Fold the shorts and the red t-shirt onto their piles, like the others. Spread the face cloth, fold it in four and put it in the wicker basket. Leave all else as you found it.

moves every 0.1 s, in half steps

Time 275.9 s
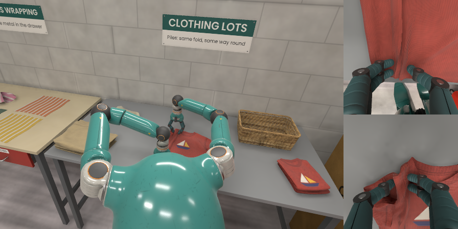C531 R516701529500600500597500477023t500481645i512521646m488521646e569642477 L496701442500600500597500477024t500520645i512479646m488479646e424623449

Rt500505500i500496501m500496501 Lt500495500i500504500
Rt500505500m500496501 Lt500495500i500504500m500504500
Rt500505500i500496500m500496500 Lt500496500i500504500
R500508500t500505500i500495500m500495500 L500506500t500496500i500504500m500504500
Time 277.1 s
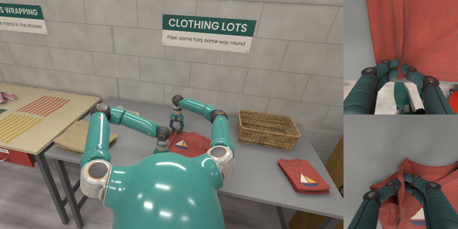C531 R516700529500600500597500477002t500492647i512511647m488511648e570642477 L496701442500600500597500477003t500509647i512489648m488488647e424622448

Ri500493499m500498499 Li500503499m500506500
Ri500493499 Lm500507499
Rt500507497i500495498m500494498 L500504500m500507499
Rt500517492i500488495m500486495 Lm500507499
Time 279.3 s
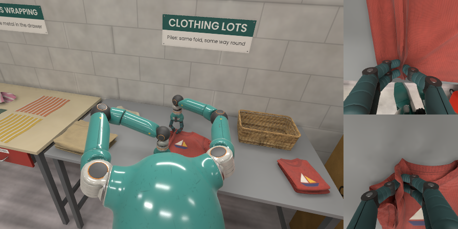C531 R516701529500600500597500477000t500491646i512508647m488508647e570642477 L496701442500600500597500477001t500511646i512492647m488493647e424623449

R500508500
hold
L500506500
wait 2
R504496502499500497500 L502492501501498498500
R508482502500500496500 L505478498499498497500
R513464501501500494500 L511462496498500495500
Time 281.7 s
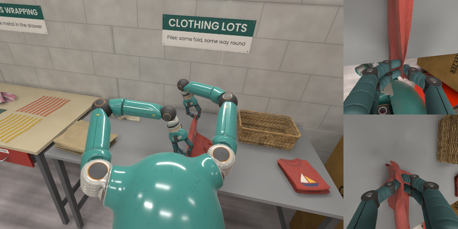C531 R546667523541591499588460475000t500492646i512508647m488508647e575613470 L525667435541591491589458479001t500511646i512492646m488494646e427615447

hold
R500500500 L501500498498500499500
hold
L500500500
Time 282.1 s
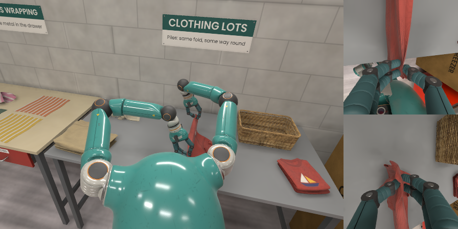C531 R547667523542591500588460475000t500492646i512508647m488508647e575612470 L526667434541590490588457480001t500511646i512492646m488494646e427615447

hold
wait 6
R497510501500500496500 L497510501499500497500
R495522502500502491500 L495522502499500493500
R488534501501502487500 L488534503497500488500
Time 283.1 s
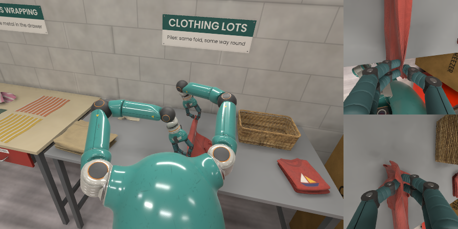C531 R546669523545590499587457475000t500492646i512508647m488508647e573614471 L525669434544589490587455480001t500511646i512492646m488494646e425618447

R485540504500502485500 L483540503497500483500
R480544504499502482500e452516513 L480544504497500483500
R479542503501502483500e447508511 L479542503497500483500
R476538504501502487500e449512510 L476538504496500485500
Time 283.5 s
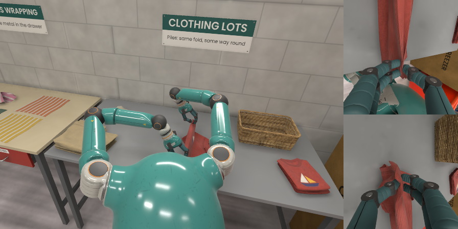C531 R542678524555583499580446473000t500492645i512508647m488508647e563617474 L521678435554583487581444481000t500511646i512492646m488494646e415629447

R475536506501500489500 L473536505497500488500
R473536507501500489500 L471536506498500490500
R468532507500502491500 L468534507498500490500
R466532507500502491500 L466532507497500492500
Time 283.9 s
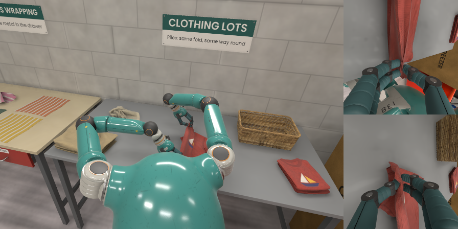C531 R536686525562579498575440473000t500492645i512508647m488508647e552623476 L515685437561578486576437483000t500511646i512493646m488494646e404638444

R464532508502500492500 L465532508497500492500
R465530508501500494500 L465530508499500493500
R465528508 L464530508
R465528508501500498500 L464528508
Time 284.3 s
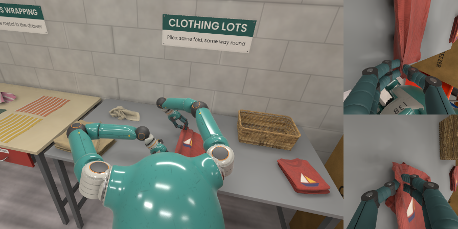C531 R529692527565576498572437472000t500492645i512508647m488508647e541630476 L507692439565575485573433483000t500511646i512493646m488494646e395645439

R463526509 L464526508
R460522510 L461520509
R460514510 L460516510
R464510508 L463510509
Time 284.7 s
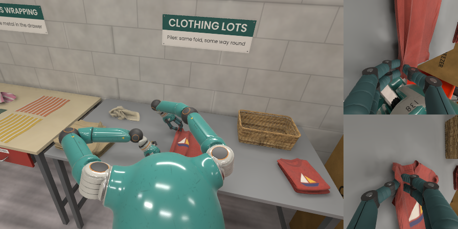C531 R520697529566575498572437472000t500492645i512508647m488508647e528638474 L499697441565575485573433483000t500511646i512493646m488494646e388648433

R468506507 L468506507
R475504506 L476504504
R483502503 L483502503e488494488
R491500500e473520483 L490500502e494492493
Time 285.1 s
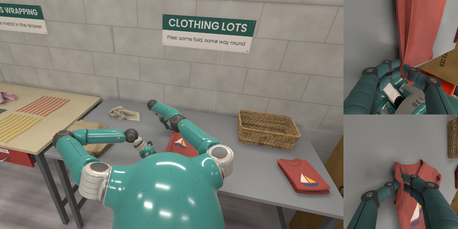C531 R515698530565576498572437472000t500492645i512508647m488508647e515648467 L493698442565575485573433483000t500511646i512493646m488494646e384648430

Re497500497
hold
R500500500
hold
hold
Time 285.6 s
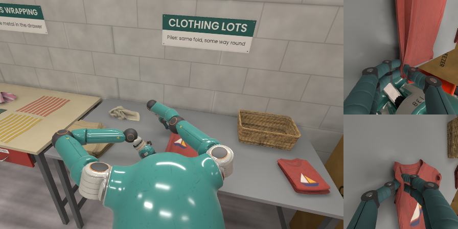C531 R514698530566576498572437472000t500492645i512508647m488508647e514648467 L493698442565575485573434483000t500511646i512493646m488494646e384647429

hold
Rt500526484i500480489m500479489 Lm500520490
Rt500517490i500488493m500488493 Lt500482490i500511494m500511494
Rt500498498i500504498m500504498 Lt500500497i500496499m500494499
Rt500484500i500515500m500515500 Lt500513499i500484500m500483500
Rt500481500i500516500m500517500 Lt500516500i500482501m500481501
Rt500482501i500515501m500515501 Lt500516501i500484501m500483501
